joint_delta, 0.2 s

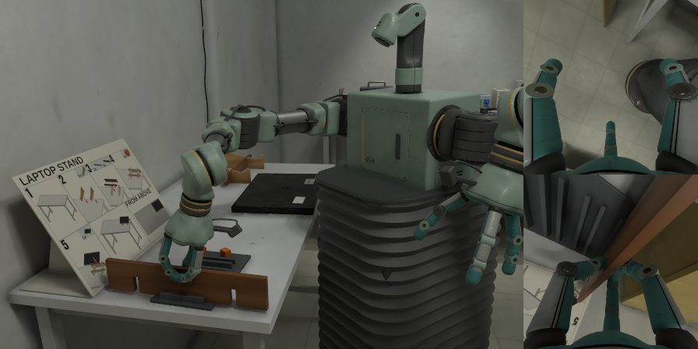R joints 94 -2 -101 54 116 -106 48, 638 -14 815, 21 -23 -95, 74 67 0, 5, tips 0 -15 146, 5 6 143, -4 6 144. L joints 94 98 -70 139 -111 105 -70, 305 390 919, 31 -15 -94, 16 -97 20, 142, tips 0 82 147, 70 -41 147, -71 -41 146. Torso joints 223. Base. Camera 890 793 1245, -47 -84 -27, -87 50 -5

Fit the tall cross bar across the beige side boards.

R525506506510528475509539t500536472i466477461m534476457 L500501500500500500500500t500500500i500500500m500500500 B500500500
